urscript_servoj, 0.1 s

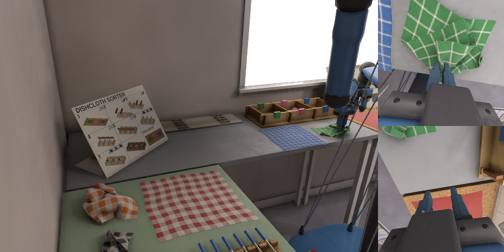R joints 15 -7 109 0 -103 -105, 383 -298 96, 0 1 -100, 100 0 0, 40. L joints -56 2 92 0 -94 56, 288 -88 49, 0 0 -100, 0 -100 0, 10. Torso joints 787. Base. Camera -765 1124 629, 87 -32 -38, -34 -94 0
servoj([0.2688, -0.1143, 1.9054, 0.0056, -1.7903, -1.8396]) # right
rq_move(146) # right
servoj([-0.9719, 0.0323, 1.6001, -0.0030, -1.6319, 0.9716]) # left
rq_move(229) # left
set_torso([0.787])
set_base([0.000, 0.000, 0.0000])

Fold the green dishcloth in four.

servoj([-0.9761, 0.0262, 1.5907, -0.0021, -1.6160, 0.9759]) # left
rq_move(254) # left
set_base([0.000, 0.000, -0.0002])
